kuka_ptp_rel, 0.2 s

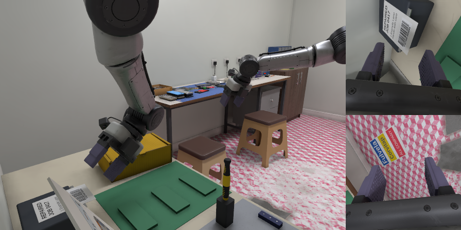R joints 45 5 -70 63 30 -61 58, 582 32 148, 38 16 -91, 3 -99 -16, 64. L joints 32 64 -84 84 33 -88 -115, 292 604 121, -26 75 -61, 21 -57 -79, 58. Torso joints 583. Base. Camera -233 626 403, 89 -35 -30, -38 -93 -2

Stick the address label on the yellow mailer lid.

R: PTP_REL {A1 -0.01, A2 -0.06, A3 -0.01, A4 -0.04, A5 -0.02, A6 0.02, A7 0.03}
L: PTP_REL {A1 -0.42, A2 0.49, A3 -0.74, A4 -0.45, A5 -1.50, A6 0.51, A7 -0.57}
